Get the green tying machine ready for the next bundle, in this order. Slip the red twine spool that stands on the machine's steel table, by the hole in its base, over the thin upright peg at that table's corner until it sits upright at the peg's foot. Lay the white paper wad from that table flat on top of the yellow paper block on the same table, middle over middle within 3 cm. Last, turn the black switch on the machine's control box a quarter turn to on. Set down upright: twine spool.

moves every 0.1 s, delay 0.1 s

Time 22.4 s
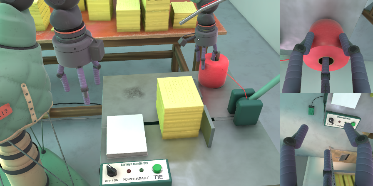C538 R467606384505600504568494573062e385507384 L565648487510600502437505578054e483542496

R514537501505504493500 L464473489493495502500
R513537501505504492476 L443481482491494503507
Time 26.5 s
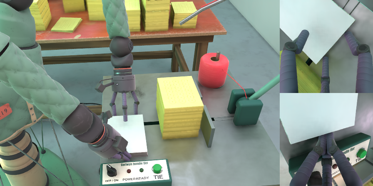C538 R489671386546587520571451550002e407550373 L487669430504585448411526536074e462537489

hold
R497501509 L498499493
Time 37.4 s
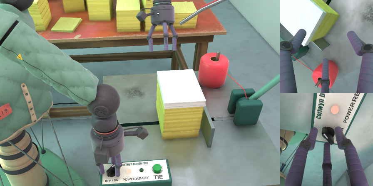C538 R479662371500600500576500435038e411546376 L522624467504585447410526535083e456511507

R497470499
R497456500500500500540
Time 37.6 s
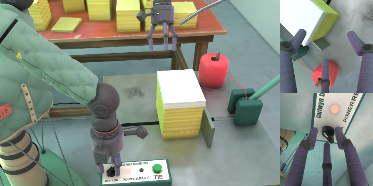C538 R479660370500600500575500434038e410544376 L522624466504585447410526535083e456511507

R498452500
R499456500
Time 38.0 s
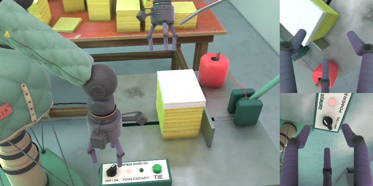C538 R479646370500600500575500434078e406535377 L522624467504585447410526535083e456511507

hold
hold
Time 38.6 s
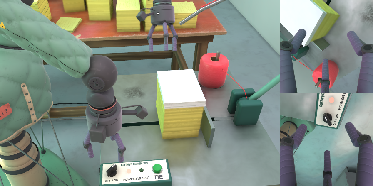C538 R479644370500600500575500434078e406534377 L522624466504585447410526535083e456511507

hold
hold
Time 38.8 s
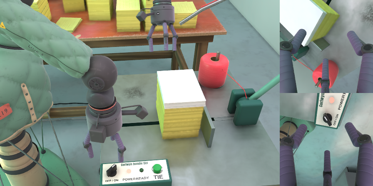C538 R479644370500600500575500434078e406534377 L522624466504585447410526535083e456511507

hold
hold
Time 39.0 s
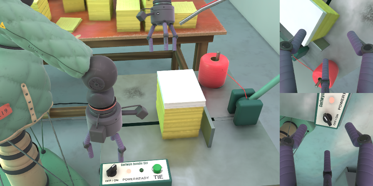C538 R479644370500600500575500434078e406534377 L522624466504585447410526535083e456511507

done
